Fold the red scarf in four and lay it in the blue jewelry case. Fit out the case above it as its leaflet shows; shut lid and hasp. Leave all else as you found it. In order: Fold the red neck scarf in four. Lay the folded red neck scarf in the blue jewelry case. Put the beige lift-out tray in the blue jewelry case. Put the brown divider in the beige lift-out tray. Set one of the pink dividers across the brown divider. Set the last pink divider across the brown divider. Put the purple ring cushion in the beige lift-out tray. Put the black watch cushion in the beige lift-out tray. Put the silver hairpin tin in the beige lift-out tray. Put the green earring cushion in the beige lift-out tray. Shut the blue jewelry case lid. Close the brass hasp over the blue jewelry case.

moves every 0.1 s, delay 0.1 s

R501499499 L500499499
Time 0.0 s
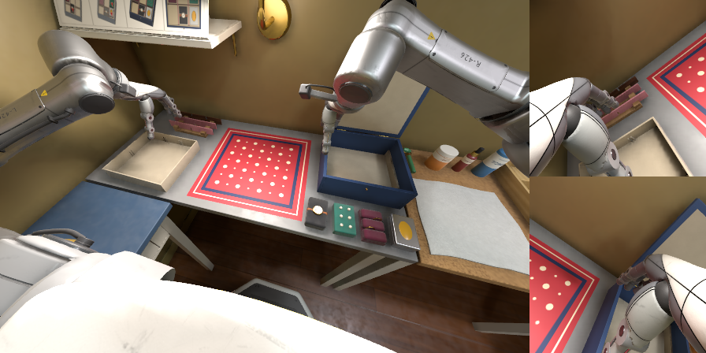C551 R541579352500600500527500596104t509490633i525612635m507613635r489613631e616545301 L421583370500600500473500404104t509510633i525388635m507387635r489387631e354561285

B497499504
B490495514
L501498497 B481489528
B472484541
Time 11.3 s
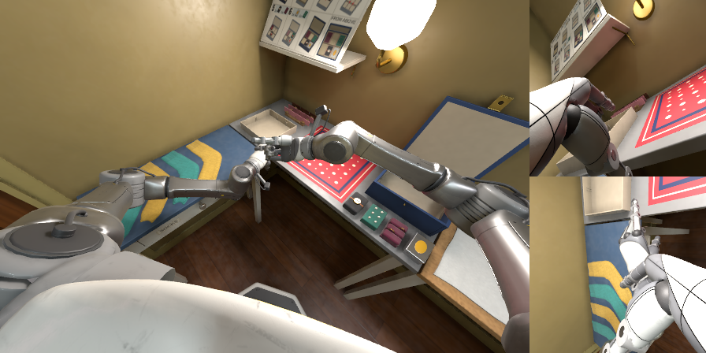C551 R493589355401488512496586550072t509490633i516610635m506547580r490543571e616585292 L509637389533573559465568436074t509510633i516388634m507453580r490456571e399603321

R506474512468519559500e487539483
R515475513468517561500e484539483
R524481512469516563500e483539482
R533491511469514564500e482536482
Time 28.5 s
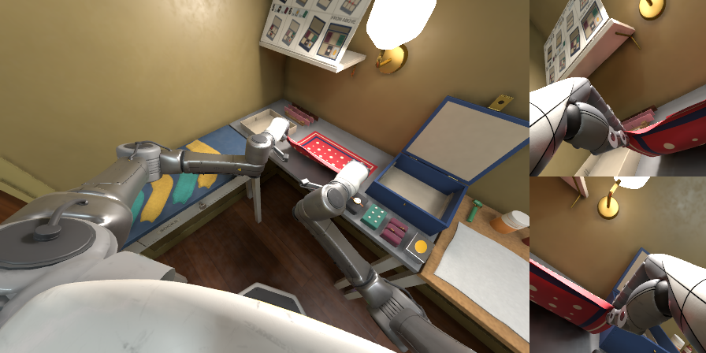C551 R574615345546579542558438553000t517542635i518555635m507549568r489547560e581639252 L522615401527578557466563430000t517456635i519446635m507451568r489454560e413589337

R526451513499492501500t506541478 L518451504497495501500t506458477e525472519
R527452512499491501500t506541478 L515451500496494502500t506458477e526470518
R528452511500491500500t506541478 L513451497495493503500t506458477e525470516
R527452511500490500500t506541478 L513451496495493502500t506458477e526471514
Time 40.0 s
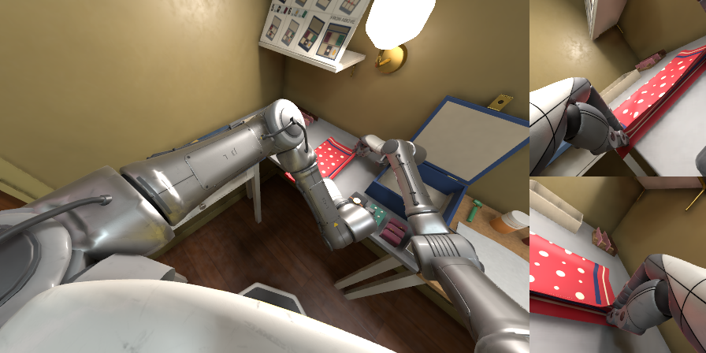C551 R605645403486592536468461586000t517543635i518555636m507549568r489547560e604612279 L550645350482585549529552420000t517456635i518446635m507451568r489454560e504560331

Rt495469500i496531500m500500509r501497508 Lt495530499i498467500m500501510r500501508
Rt494466500i492535499m500500507r500499506 Lt494534499i497464499m500501508r500501506
Rt497478499i496521498m500500505r500499505 Lt496522499i498478499m500501504r500501504
Rt497484499i499506499r500500503 Lt499507499i500494499m500500502
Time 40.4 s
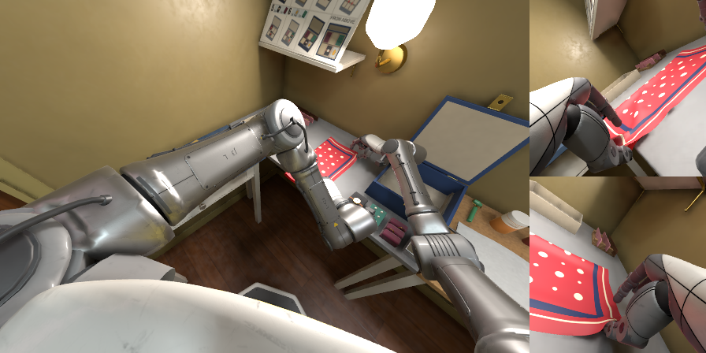C551 R605644404486592537468461586025t514524634i517583636m507548577r489544568e604612279 L550645350482585549529552420029t513480634i517417636m507453578r489456569e504560331

Rt498486500
Rt498486500 Li500501501
Rt497486500
Rt498486500
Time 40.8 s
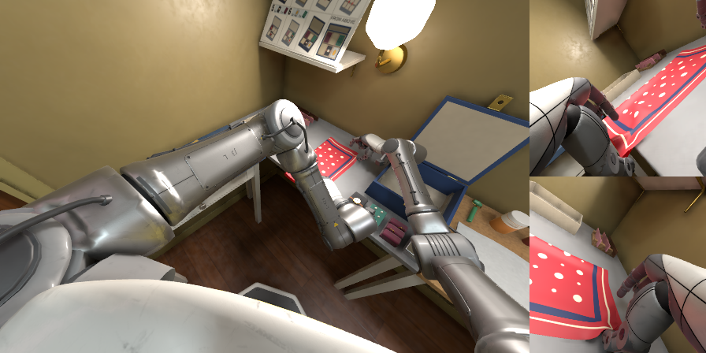C551 R605644404486592537468461586035t513517633i516589635m507547581r489544571e605612279 L550645350482585549529552420040t512488633i517411635m507453580r489457571e505560331

Rt498486500 Le498505501
R499503498t498486501 L499499501
R498503499 L499498502
R499502500 L499497502
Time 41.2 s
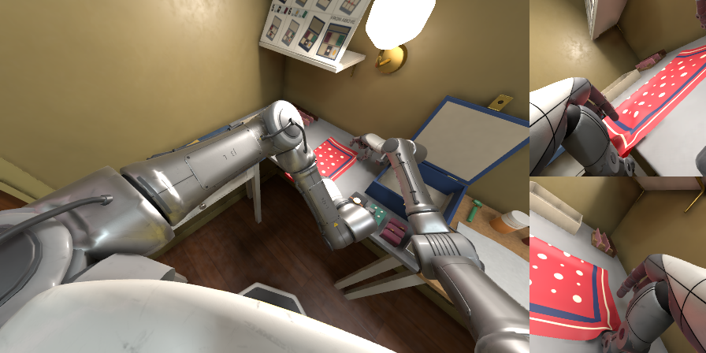C551 R605644404486592537468461586038t513514633i516589635m507547581r489544571e605612279 L550645350482585549529552420039t512487633i516411636m507453580r489457571e504561332

R500502499t498487500 L498497499
R502499496 L498497495e498504501
R506496492 L498497490e497508501
R507492489 L496497486501502500500e495508502
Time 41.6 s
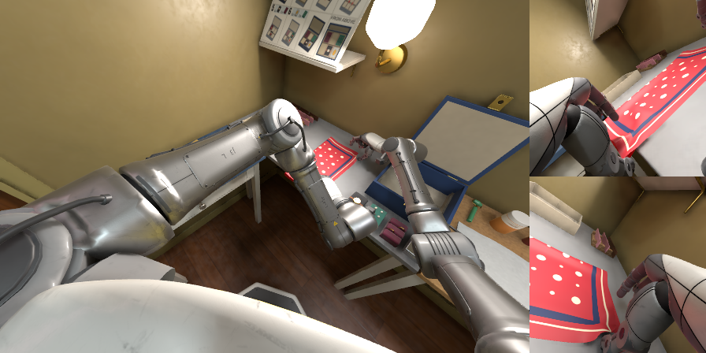C551 R605643404487592536468461586042t512510634i516589635m507547581r489544571e605612279 L550644350482585549529552420039t512487633i516411636m507453580r489457571e503561332

R503486488501501500500t499496500 L492496485502506500500e495502503
R496479490502502500500t501506500 L487496486502510500500e494496505
R489474491502503500500t502510500 L483495487502514499500e492489508
R484474491502504500500t502510500 L481495489503517499500e491485509
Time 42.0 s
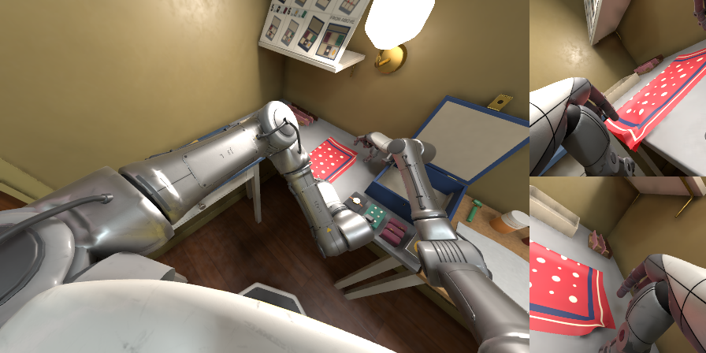C551 R607638400487592538469460586049t511503634i516589635m507547581r489544571e607614275 L547643345486584552523554419039t512487633i516411636m507453580r489457571e500562334

R478476488503506500500 L480496494503519499500e488487510
R471481483504507500500 L480498500503519499500e481493513
R462488476505509500500e466533481 L479499508503518499500e473496517
R456493472506511500500t500501500 L478500514503517499500e468497518
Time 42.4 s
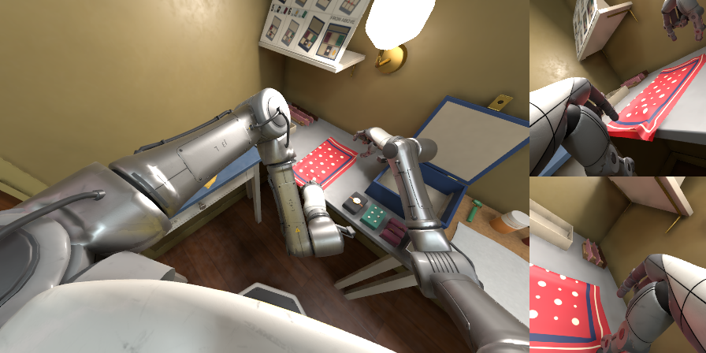C551 R599628395490590542476457587040t512512634i516589635m507547581r489544571e603620270 L540641342502582557502557418039t512487633i516411636m507453580r489457571e495556338

R454495469506512500500 L478501517503517499500e465496518
R453496468506512500500e456530472 L479502517503518499500e465495516
R454496466506512500500e468523469 L479502517503518499500e465494515
R454497465506512500500e475519469 L478503516503518499500e463495513
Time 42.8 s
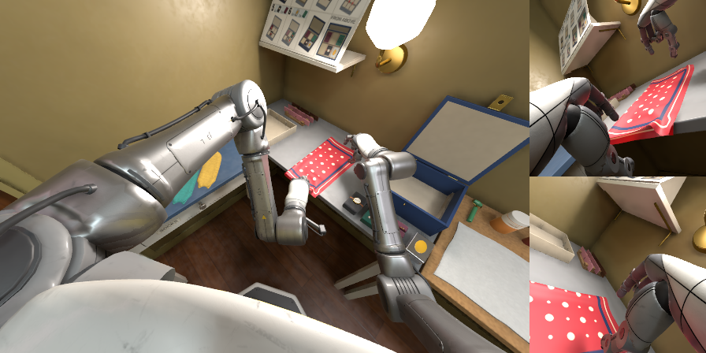C551 R582626383498586551491449586039t512513634i516589635m507547581r489544571e585635259 L533642349517580558482561422039t512487633i516411636m507453580r489457571e482555345

R454498465507512500500e477516470 L478503515503518498500e458498513
R455500465506512499500e479513470 L479504514503518498500e451502512
R457505464506511499500e483511470 L482504515503517499500e447504510
R461511463506510500500e489509469 L484505516503516499500e449504507
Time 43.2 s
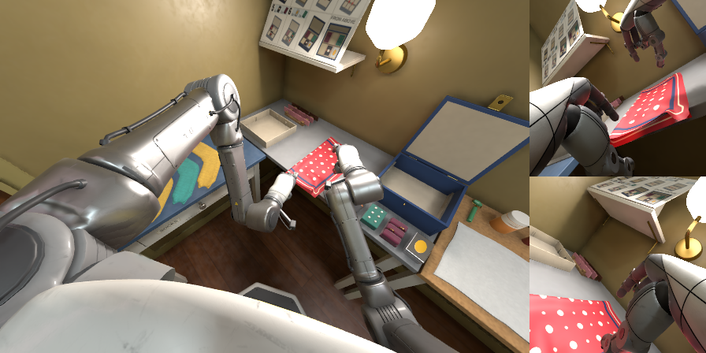C551 R564624369508581558505441581039t512513634i516589635m507547581r489544571e575642246 L526643355533577555465564432039t512487633i516411636m507453580r489457571e466554350

R466519463505510500500e497507468 L488506517503515499500e457502504
R470523463505509500500e503504471 L491506517502515499500e465500502
R471525463505509500500e508502475 L492506517502515499500e471498501
R474525466504508500500e513500483 L493505517502513499500e477499500
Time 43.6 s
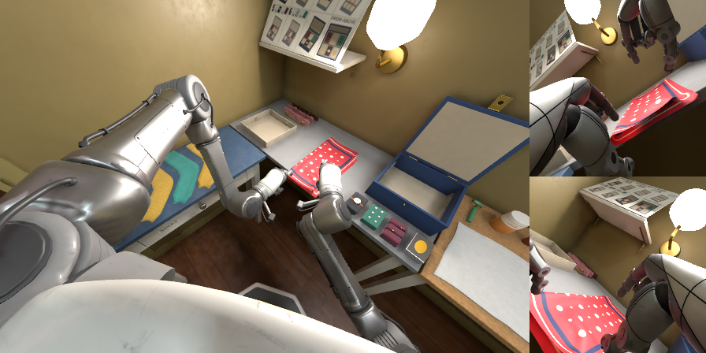C551 R551630354517576563517435574039t512513634i516589635m507547581r489544571e572645232 L521646361545574550451567444039t512487633i516411636m507453580r489457571e449555352

R481526473503507500500e509499488 L496504515502511499500e484500500
R489527483502505500500e502500489 L500503513501508499500e489501499
R498527494 L503502509e492504499
R503523501 L505501506e494506499
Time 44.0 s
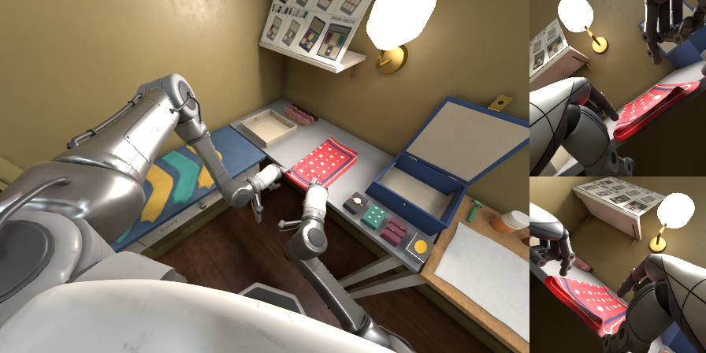C551 R543640343524572565525431568039t512513634i516589635m507547581r489544571e575645225 L519648367553572544444569454039t512487633i516411636m507453580r489457571e441555352

R505517503 L505500504e494506499
R504511502 L504500503e494505499
Le499501500
hold
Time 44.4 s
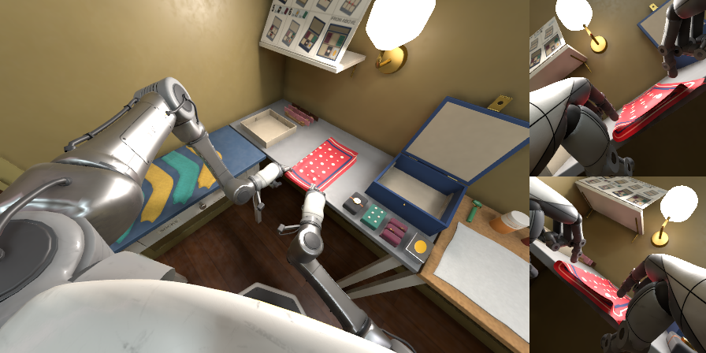C551 R544648344524572565525431568039t512513634i516589635m507547581r489544571e576645224 L521649369554572543444569455039t512487633i516411636m507453580r489457571e438557352

R500500499
hold
Le493504499
Le476513496
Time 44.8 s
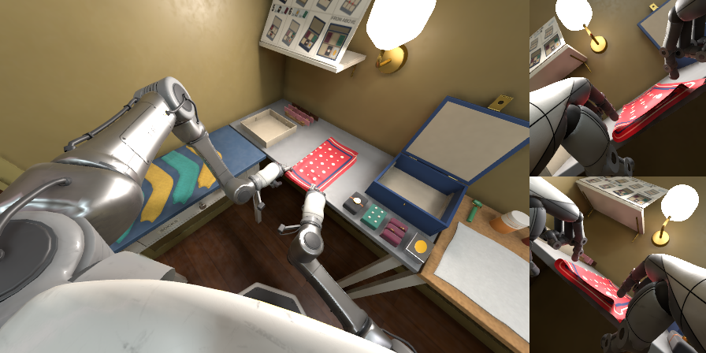C551 R544648344524573565525431568039t512513634i516589635m507547581r489544571e577645224 L521648369554572543444569455039t512487633i516411636m507453580r489457571e438557352

Le462522492
L499499499e457528488
Le459530485
Le463531483
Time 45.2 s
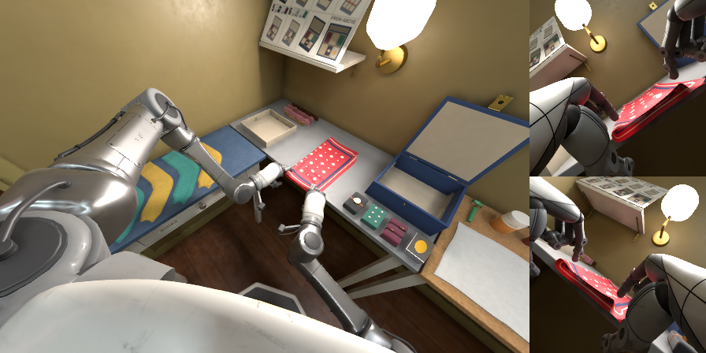C551 R544648344523573565525431568039t512513634i516589635m507547581r489544571e577645224 L521648369553573544444569454039t512487633i516411636m507453580r489457571e426564349

Le466532481
Le469534479
Le472534477
Le475535475
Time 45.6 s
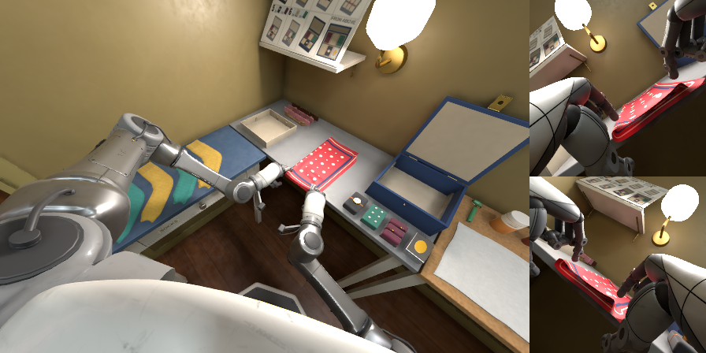C551 R544648344523573565525431568039t512513634i516589635m507547581r489544571e577645224 L521649369553573543443569454039t512487633i516411636m507453580r489457571e412577342

Le478536473
Le482537472
Le487531475
hold
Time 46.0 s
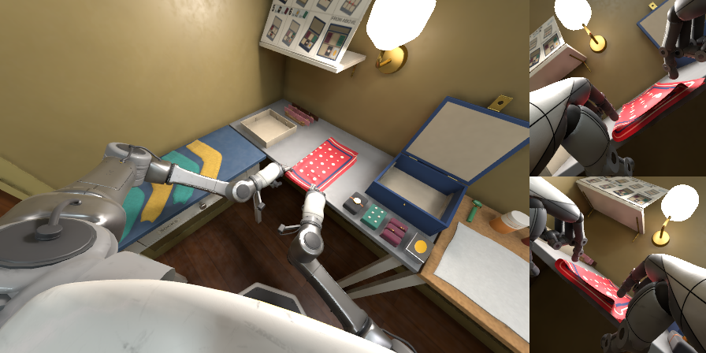C551 R544648344523573565525431568039t512513634i516589635m507547581r489544571e577645224 L521649369553573543443569454039t512487633i516411636m507453580r489457571e403592331

hold
hold
hold
R502499500t500498500 L502499500t500501501
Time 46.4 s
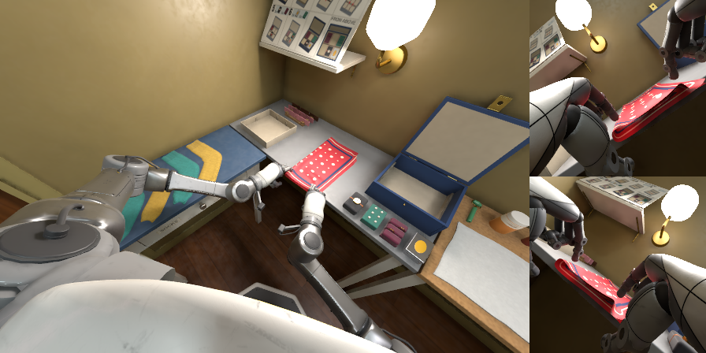C551 R544649344524573565525431568039t512513634i516589635m507547581r489544571e577645224 L521649369554572543444569454039t512487633i516411636m507453580r489457571e401596327

R509499506t500501500i500496500 L509499507t500498501i500503500
R516499512t500503500i500495500 L517498515t500497500i500504499
R520498516i500495500 L522497519t500498500i500504500
R519497516i500495500 L521495518t500498500i500505500
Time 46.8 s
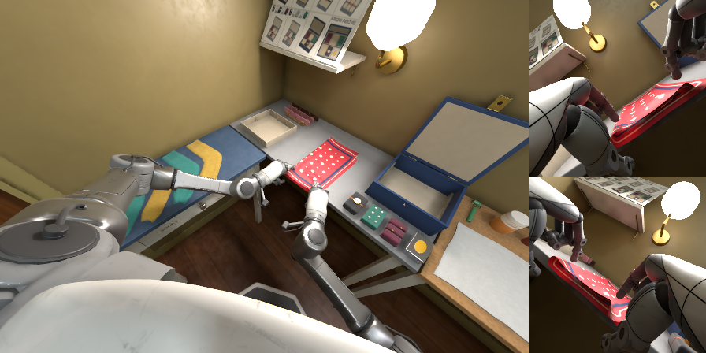C551 R549649348524573565525431568036t513514634i516585635m507547581r489544571e579645226 L526649374554572543444569455036t513486634i516414635m507453580r489457571e404597329

R513495511t500502500i500496500 L514495511t500498500i500505500
R506495505i500495500 L507495505i500505500
R500496500t500503500i500496500 L502495499t500498500i500505500
R498496499t500503500i500496500 L499496498t501497500i500505500
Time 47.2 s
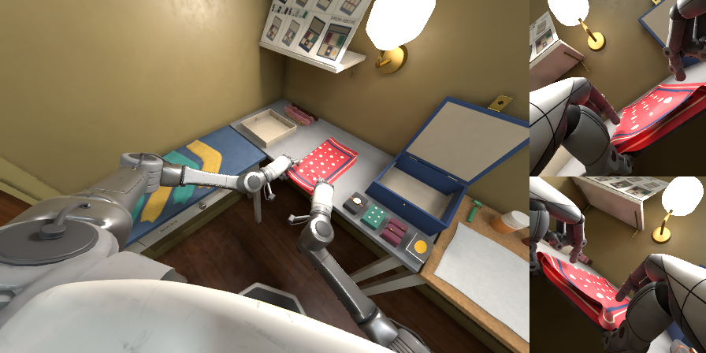C551 R553647352523573565525431568031t513516634i516579635m507547581r489544571e581644229 L531647378554572543444569454031t513484634i516420636m507453580r489457571e410597331

R498496498t501504500i500496500 L498497497t501496500i500505500
R498497498t501504500i500496500 L498497497t501496500i500505500
R497498498t501504500i500496500 L498497497t501496500i500505500
R497499499t501504500i500496500 L498498497t501496500i500506500
